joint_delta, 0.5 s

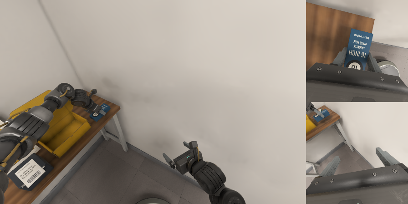R joints -15 20 -32 135 3 -59 9, 382 -109 129, 70 38 -60, 48 -88 0, 110. L joints 55 31 -47 46 -63 -24 50, 678 358 56, 31 -18 -93, -51 -86 0, 57. Torso joints 861. Base. Head 0 47. Camera 130 0 736, 68 0 -73, 0 -100 0

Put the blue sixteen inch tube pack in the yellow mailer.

R498499501501501500497500 L441585550747476448607498
